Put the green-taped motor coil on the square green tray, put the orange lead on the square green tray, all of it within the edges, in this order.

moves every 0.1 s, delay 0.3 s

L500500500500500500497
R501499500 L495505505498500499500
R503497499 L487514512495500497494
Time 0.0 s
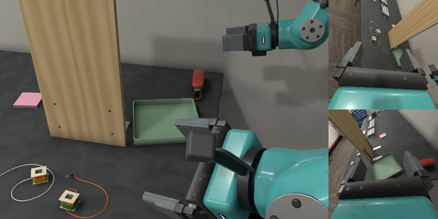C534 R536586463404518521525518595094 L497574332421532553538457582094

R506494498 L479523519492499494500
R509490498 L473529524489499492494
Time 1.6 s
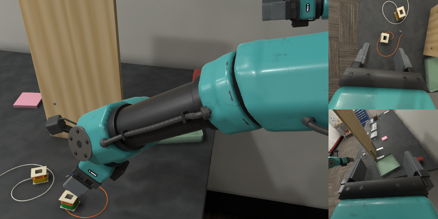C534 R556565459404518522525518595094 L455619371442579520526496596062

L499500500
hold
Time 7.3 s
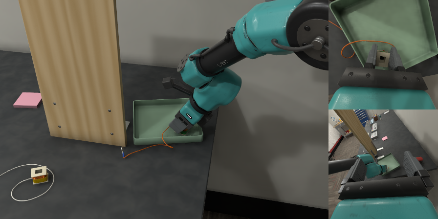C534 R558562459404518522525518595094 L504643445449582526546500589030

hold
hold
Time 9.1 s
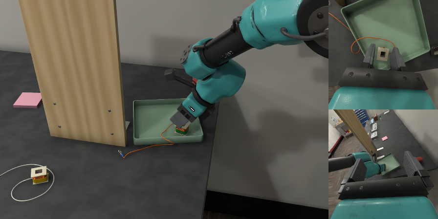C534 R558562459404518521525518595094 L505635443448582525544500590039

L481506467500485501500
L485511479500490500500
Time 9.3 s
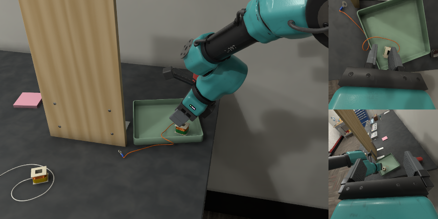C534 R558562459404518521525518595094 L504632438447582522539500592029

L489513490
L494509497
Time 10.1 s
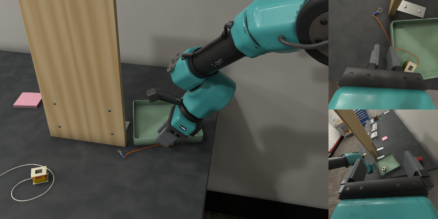C534 R558562459404518522525518595094 L494637422442581509516500599021

L500499505500493501500
L500500505500493500500
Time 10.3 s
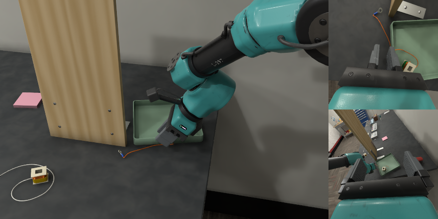C534 R558562459404518522525518595094 L494637422442581508513500599021

L500500504500494500500
hold
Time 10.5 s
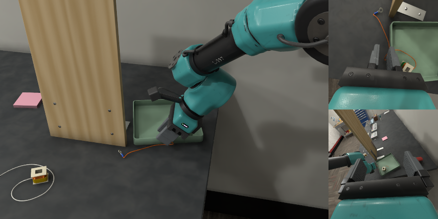C534 R558562459404518522525518595094 L494637423441581506509500600021

hold
hold
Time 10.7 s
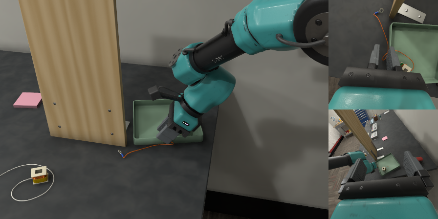C534 R558562459404518522525518595094 L494637424441581502503500600021

L500504500500500500497
L501507501499500499500
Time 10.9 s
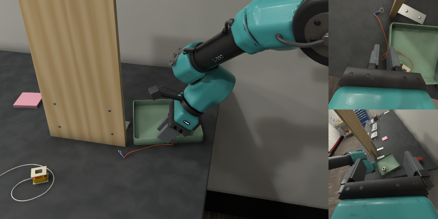C534 R558562459404518522525518595094 L494636425441581501501500600021

L501509501499500499497
L501509501
hold
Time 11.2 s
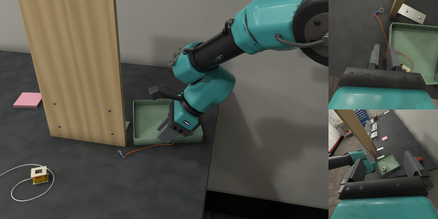C534 R558562459404518522525518595094 L494637425441581501501500600019

hold
L500500500
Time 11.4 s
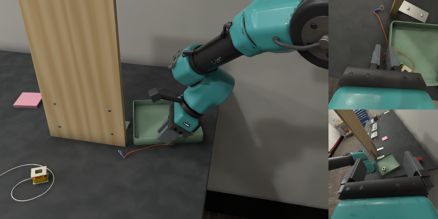C534 R558562459404518522525518595094 L495639425441581500501501600016

L500500500500500500484
L500500500
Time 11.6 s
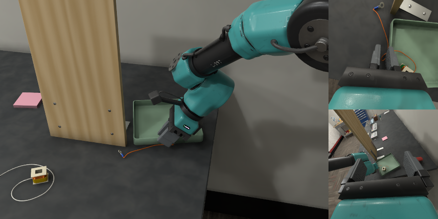C534 R558562459404518522525518595094 L495640425441581500501501600016

hold
hold
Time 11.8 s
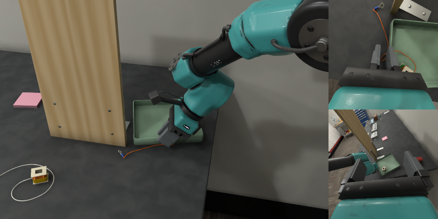C534 R558562459404518522525518595094 L495640425441581500501501600016

hold
hold
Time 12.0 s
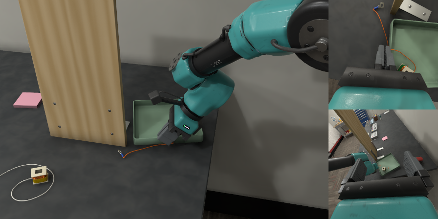C534 R558562459404518522525518595094 L495640425441581500501501600003

hold
hold
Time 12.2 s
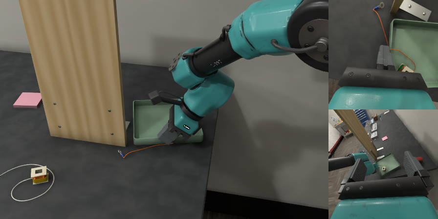C534 R558562459404518522525518595094 L495640425441581500501501600000

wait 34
L504487501
L509472504500501500500
R501500500 L512463513500502500500
L513463522500503499500
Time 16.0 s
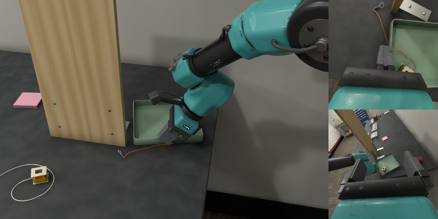C534 R558562459404518522525518595094 L495640425441581500501501600000

L512474534500503499500
L509486543501502499500
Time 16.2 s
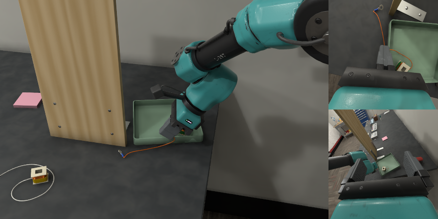C534 R558562458404518521525518595094 L496636425441581500501500600000

L508494548500502499500
L507496545500502500500
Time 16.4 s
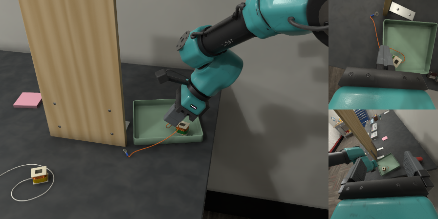C534 R558562459404518522525518595094 L500626430442581502504501600000

L506498539501502500500
L504498527
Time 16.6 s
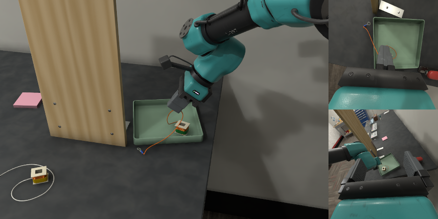C534 R558563459404518522525518595094 L502623440443582503505500600000

L502499514500501500500
L501500505
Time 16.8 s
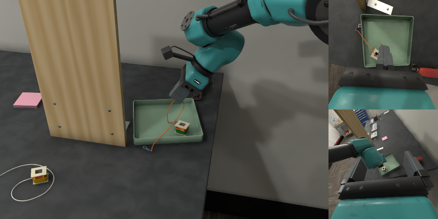C534 R558563459404518522525518595094 L503622447443582503506500600000

hold
hold
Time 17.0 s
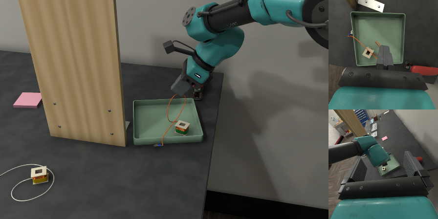C534 R558562459404518522525518595094 L504622456443582505508500600000

hold
hold
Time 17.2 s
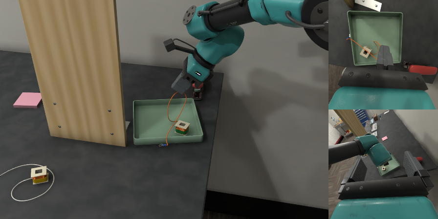C534 R558562459404518522525518595094 L504622457443582505508500600000

L500500500
hold
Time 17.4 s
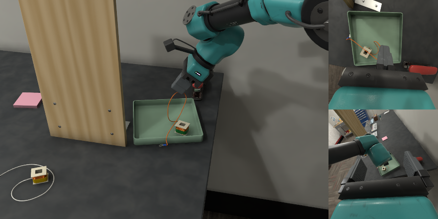C534 R558562459404518522525518595094 L504622457443582505508500600000

hold
hold
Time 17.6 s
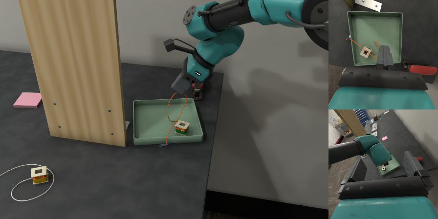C534 R558562459404518522525518595094 L504622457443582505508500600000

hold
hold
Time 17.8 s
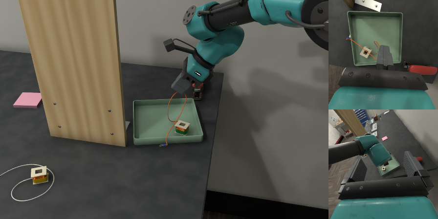C534 R558562459404518522525518595094 L504622457443582505508500600000

hold
hold
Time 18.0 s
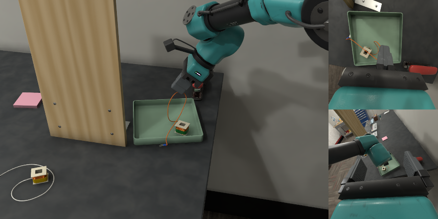C534 R558562459404518522525518595094 L504622457443582505508500600000

hold
hold
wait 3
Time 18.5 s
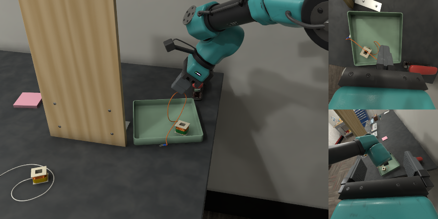C534 R558562459404518522525518595094 L504622457443582505508500600000

hold
hold
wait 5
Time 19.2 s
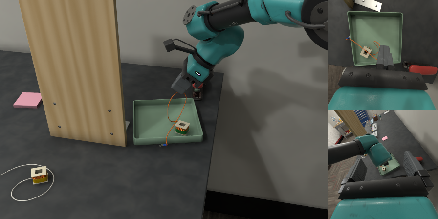C534 R558562459404518522525518595094 L504622457443582505508500600000

hold
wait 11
L496488505500499500500
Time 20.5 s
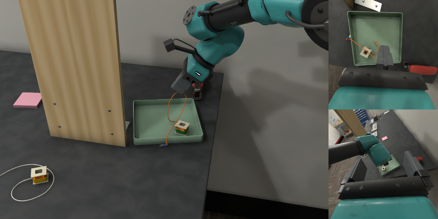C534 R558562459404518522525518595094 L504622457443582505508500600000

L492477510500497500500
L486477518500496500500
L481485524500496501500
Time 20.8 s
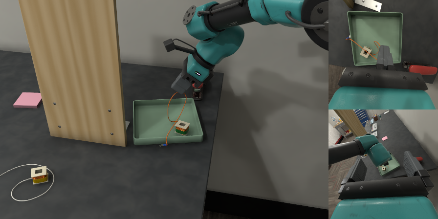C534 R558562459404518522525518595094 L504622457443582505508500600000

L481493524500497501500
L485498519
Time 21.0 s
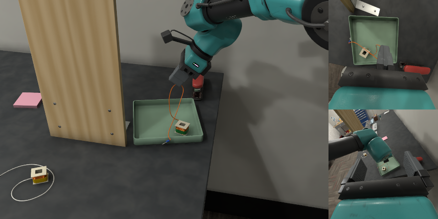C534 R558562458404518522525518595094 L502615460443582503505500600000

L491501510500499500500
L497501503
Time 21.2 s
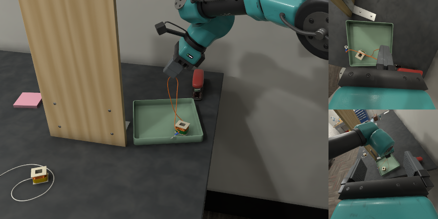C534 R558562459404518522525518595094 L498613465443582502503500600000

hold
hold
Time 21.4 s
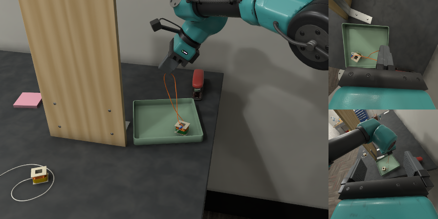C534 R558562459404518522525518595094 L495613469443582501502500600000

hold
hold
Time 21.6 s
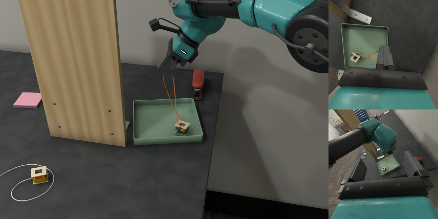C534 R558562459404518522525518595094 L494613469443582501501500600000

hold
hold
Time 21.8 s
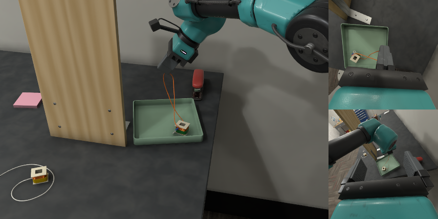C534 R558562459404518522525518595094 L494613469443582501501500600000

hold
L490509500500501500500
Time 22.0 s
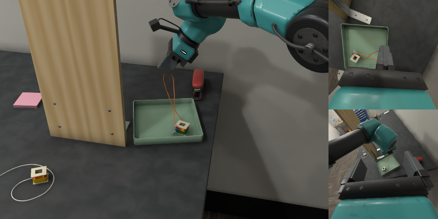C534 R558562459404518522525518595094 L494613469443582501501500600000

L480519499
L476527498500502500500
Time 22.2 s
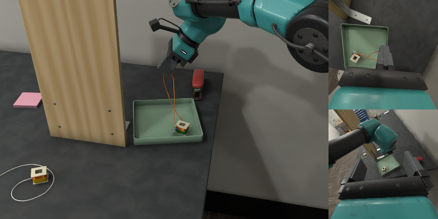C534 R558562459404518522525518595094 L494613469443582501501500600000

L476529498501503501500
L481529498
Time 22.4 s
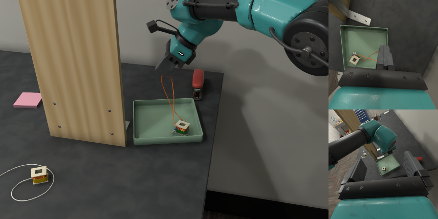C534 R558562459404518522525518595094 L491615469443582501502500600000

L487528499500502500500
L491527500500502500500
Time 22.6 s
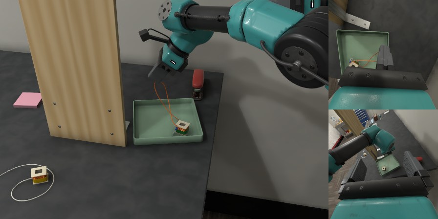C534 R558562459404518522525518595094 L486621468443582502504500600000

L492527500500502500500
L494525500500502501500
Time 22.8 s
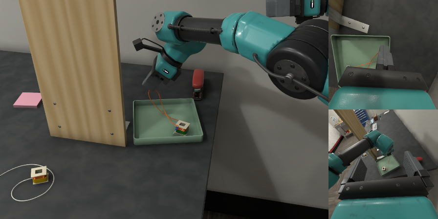C534 R558562459404518522525518595094 L483626468442582503505500600000

L496521500
L499512500
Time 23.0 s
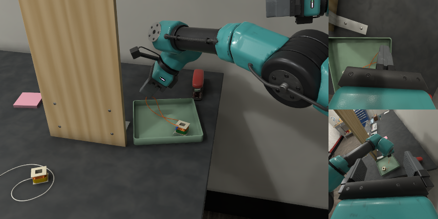C534 R558562459404518522525518595094 L481632468443582504506500600000

hold
L500500500
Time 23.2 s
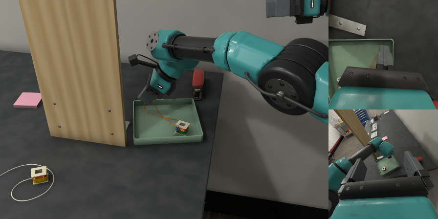C534 R558562459404518522525518595094 L480638468442582504508500600000

hold
hold
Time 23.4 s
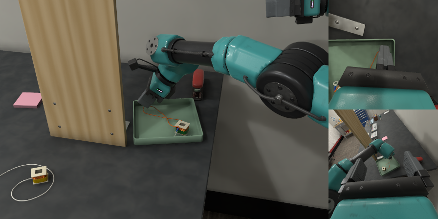C534 R558562459404518522525518595094 L479641468442581505508500600000

hold
hold
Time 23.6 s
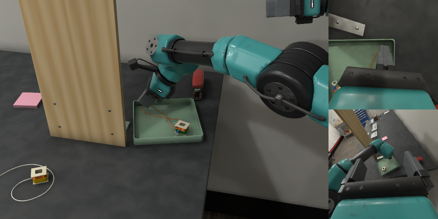C534 R558562459404518522525518595094 L479641468442581505508500600000

hold
hold
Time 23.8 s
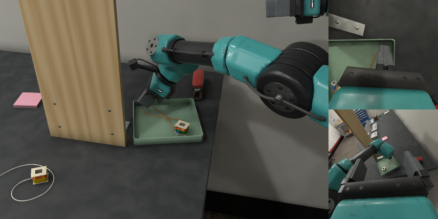C534 R558562459404518522525518595094 L479641468442581505508500600000

hold
hold
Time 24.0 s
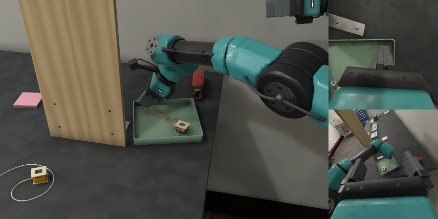C534 R558562459404518522525518595094 L479641468442581505508500600000

hold
hold
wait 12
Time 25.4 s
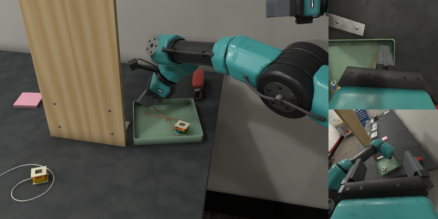C534 R558562459404518522525518595094 L479641468442581505508500600000

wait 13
L500500500500500500516
hold
hold
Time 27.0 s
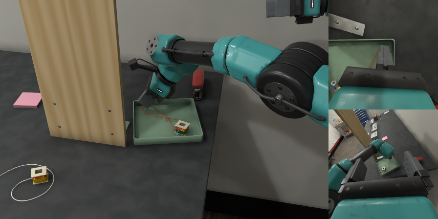C534 R558562459404518522525518595094 L479641468442581505508500600000

hold
L500498500
